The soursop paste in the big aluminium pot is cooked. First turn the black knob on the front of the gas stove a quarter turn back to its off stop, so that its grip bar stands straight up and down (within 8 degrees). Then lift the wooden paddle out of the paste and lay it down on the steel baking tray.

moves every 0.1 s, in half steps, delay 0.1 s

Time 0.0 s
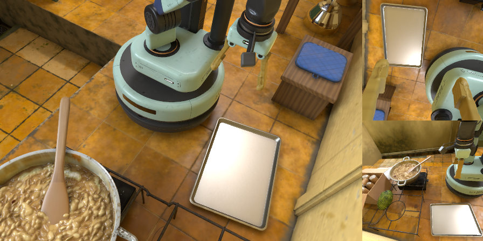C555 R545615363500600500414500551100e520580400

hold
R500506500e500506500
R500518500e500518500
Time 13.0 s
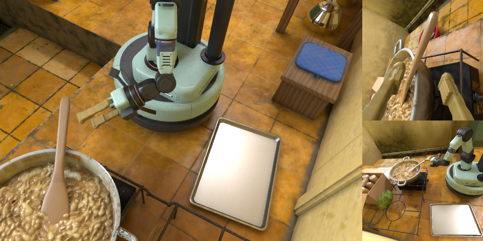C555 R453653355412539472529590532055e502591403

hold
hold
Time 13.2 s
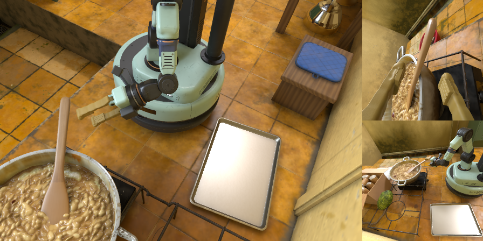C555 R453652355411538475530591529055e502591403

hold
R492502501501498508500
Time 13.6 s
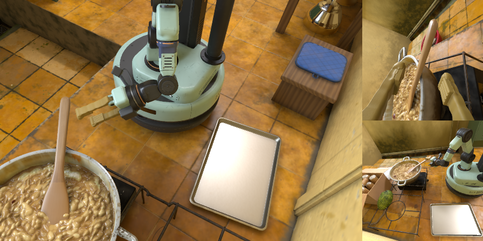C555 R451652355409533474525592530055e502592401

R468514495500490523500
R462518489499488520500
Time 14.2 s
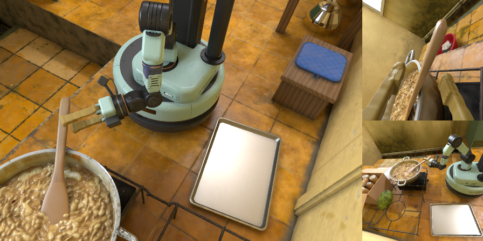C555 R438657352408517466506595531055e495600391

R483504494
R490500497
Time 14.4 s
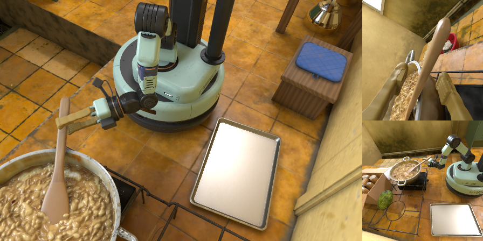C555 R436658351408518465507595531032e494600391

hold
hold
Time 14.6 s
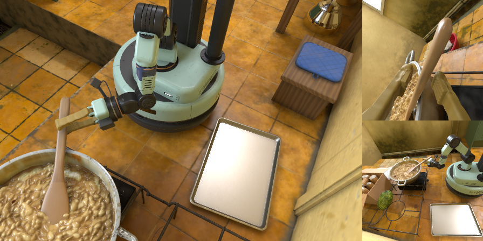C555 R436658351408518465507595531032e493600391

R500500500500500500468
hold
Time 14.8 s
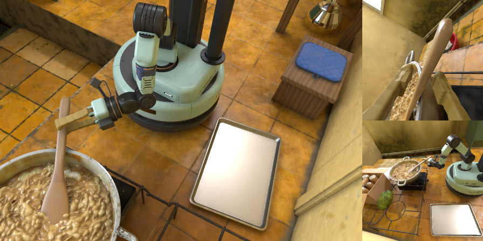C555 R436658351408518465507595531017e493600391

hold
hold
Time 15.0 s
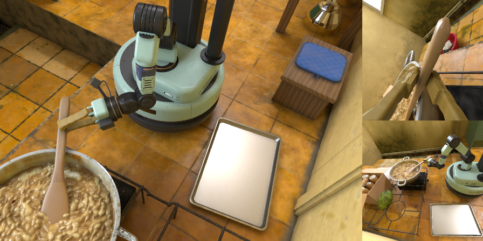C555 R436658351408518465507595531011e493600391

hold
R501494502496500501500
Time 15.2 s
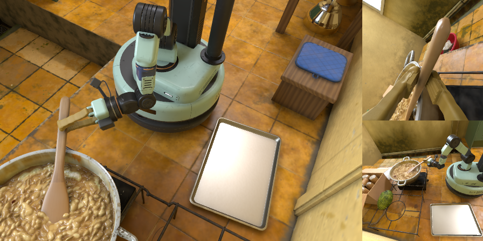C555 R436658351408518465507595531010e493600391

R501488502493500503500
R501482504486500503500
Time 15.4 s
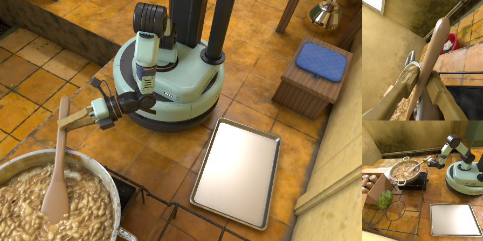C555 R436657351408516465506596529010e493600391

R500478504480500503500
R498472507476498505500
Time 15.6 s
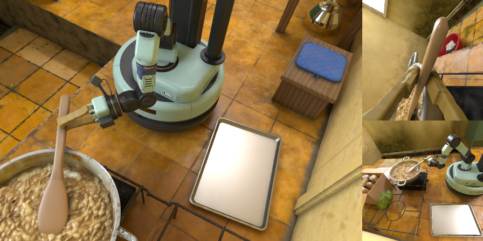C555 R436654352408513464505597523011e494599392

R498470507476498505500
R500472506476500505500
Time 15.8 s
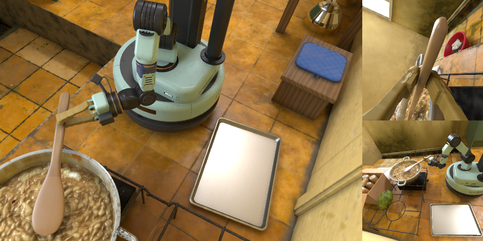C555 R436651353408508462503599514011e493599393

R500474506479500506500
R500478504482500505500
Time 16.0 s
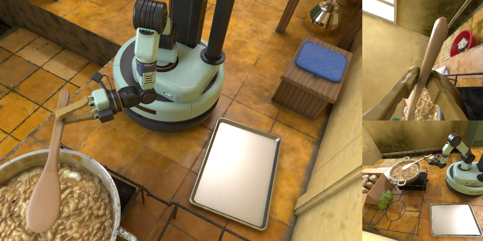C555 R436649353408503461501600506011e493599393

R500482504486500503500
R499490503
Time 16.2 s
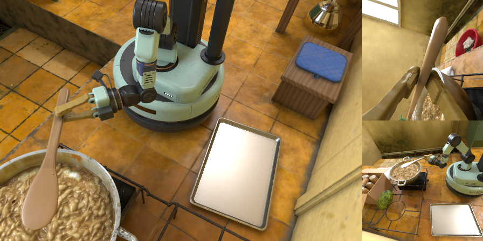C555 R436647354408500461500600501011e493598393

hold
R500500500498500501500
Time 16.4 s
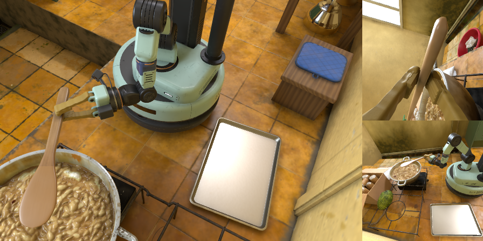C555 R436646354408500461499600500011e493598393

hold
hold
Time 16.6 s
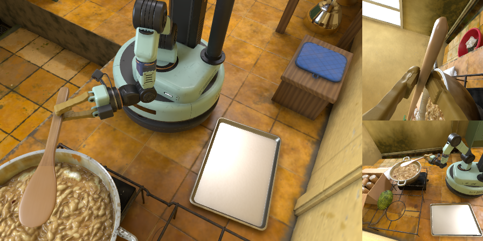C555 R436646354408499461499600500011e493599393

R516500485499490498500
R535502467497480497500
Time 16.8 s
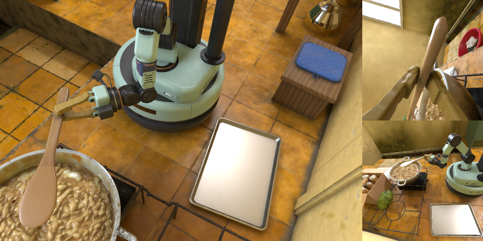C555 R437646353409500459500600500011e494598393

R556504451495470498500
R571506440494460496500
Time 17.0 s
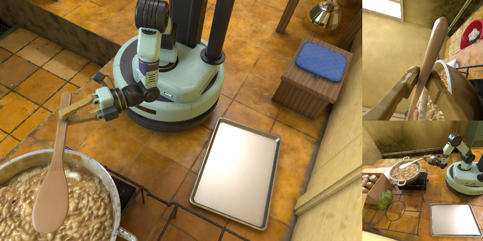C555 R442647348414499450501600498011e495598392

R586506435495454493500
R596508431495450493500
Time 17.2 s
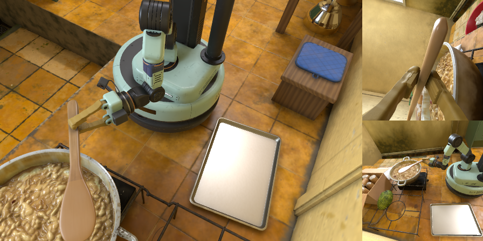C555 R451648341423500437503600497011e498598392

R603514433497448493500
R605518438501448491500
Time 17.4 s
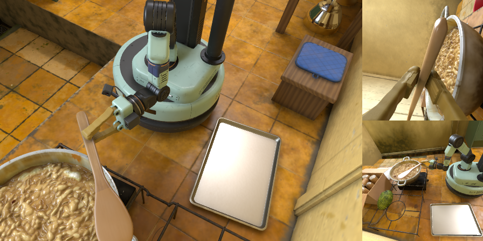C555 R462649334436501424506600496011e500599392

R604524447505448492500
R603530456508448493500
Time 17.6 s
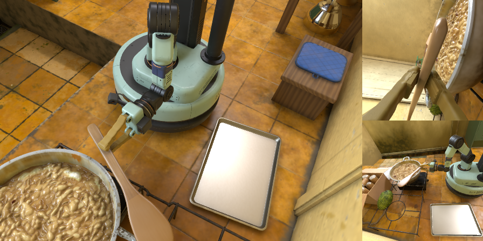C555 R473651328451504413510600499011e501599391

R601540467512448493500
R598546475515448494500
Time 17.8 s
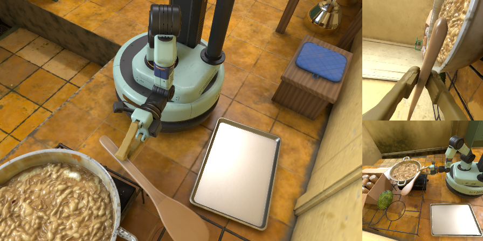C555 R484655324468509406511599506011e502600390

R595552485518450497500
R592558494521452498500
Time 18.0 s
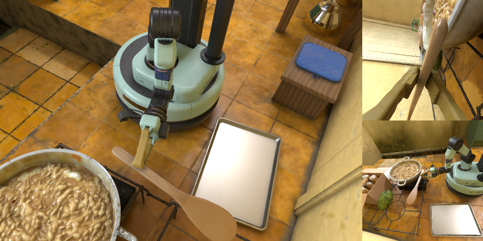C555 R494661322485515402510599514011e502602389

R591562503523452498500
R589564509523452498500
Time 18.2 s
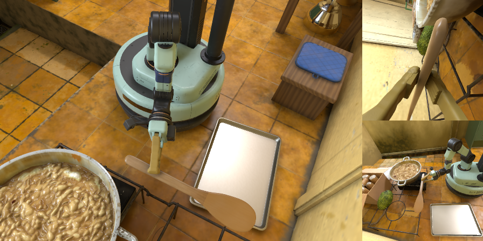C555 R503667322502523403508597523011e502603387

R587566516521450498500
R586566523521450498500
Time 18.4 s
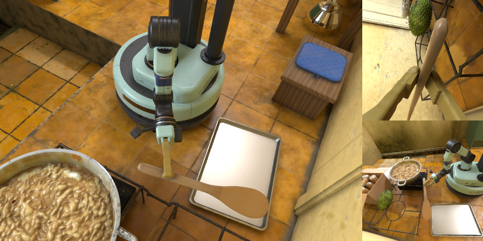C555 R513674324518530406503595531011e501606385

R585568527521452498500
R586568529521452498500
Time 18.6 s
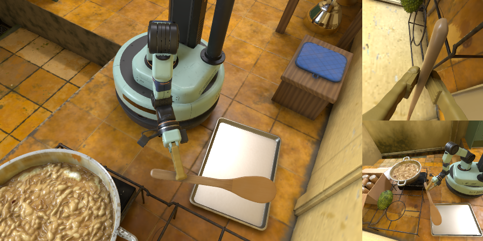C555 R522681326534537413497592538011e501609383

R588568533521450498500
R585568536519450499500
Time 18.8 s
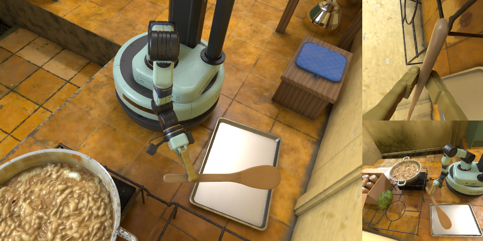C555 R531689329549543424490589544011e502613381

R582570539517450500500
R578570541515452501500
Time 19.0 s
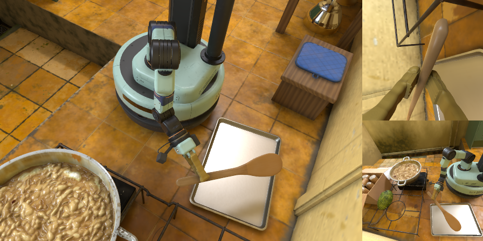C555 R540696333561547436482587546011e503618378

R568568538513458501500
R555564532511464502500
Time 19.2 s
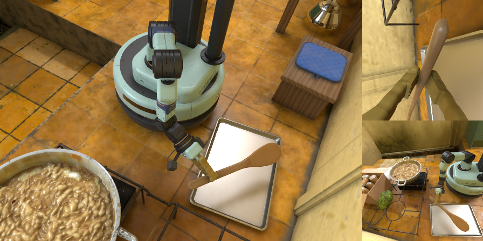C555 R547703337570550449474584547010e505624376

R540560525507474502500
R525558516503484503500
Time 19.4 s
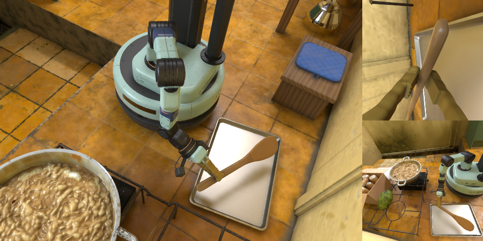C555 R552710340575552458469583546010e507630375

R514550509501490504500
R507542506501494502500
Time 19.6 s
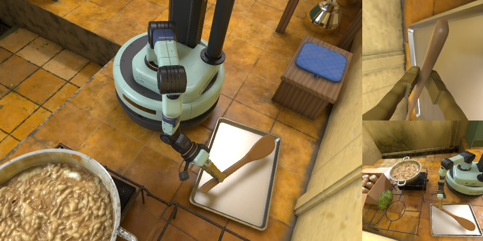C555 R554716341576553461466582545010e508635374

R503536503
R501532504499498503500
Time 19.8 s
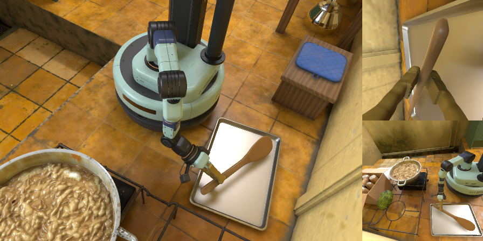C555 R555720341576553462465582545010e508639374

R501526502
R501522502
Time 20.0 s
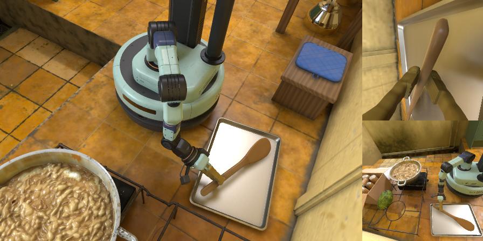C555 R555723341576554462464582544010e508641374

R501518502
R499514503
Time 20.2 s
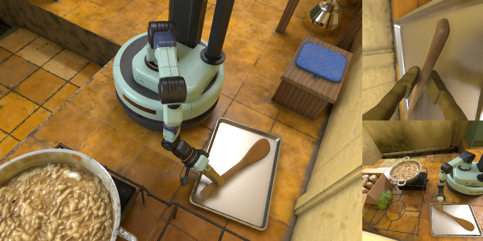C555 R555725341576553462464582544011e508643374

R498508501
R500502500499500503500
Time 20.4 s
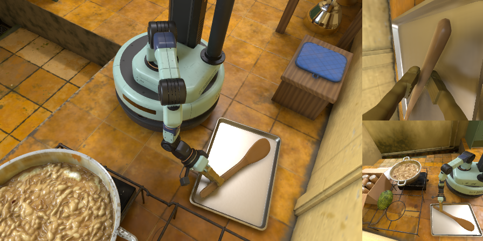C555 R555726342576553462464582544010e508644374

R500500500
hold
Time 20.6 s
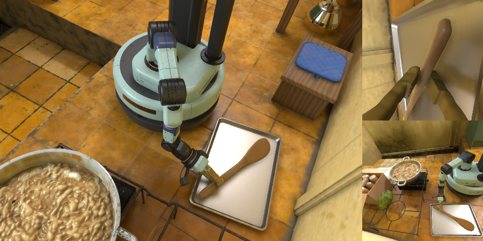C555 R555726342575554462464582544010e509644374

hold
R500500500500500500510
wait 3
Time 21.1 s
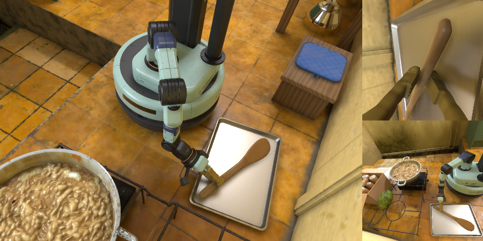C555 R555726342576554462464582544011e509644374

hold
hold
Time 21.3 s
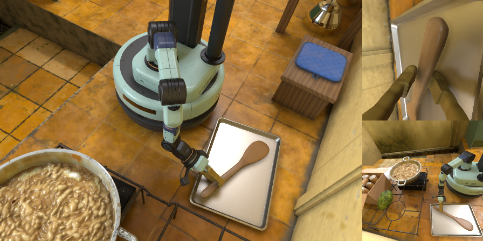C555 R555726342575554462464582544021e509644374

R499498498507500506500
R501498497518500514500
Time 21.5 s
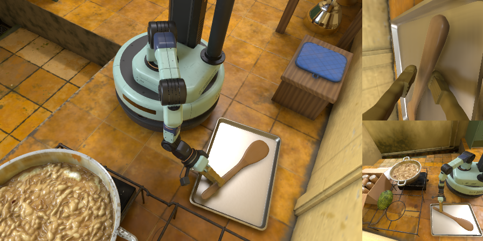C555 R555726342575554462463582545021e509643374

R504496499525498520500
R504496499528498523500
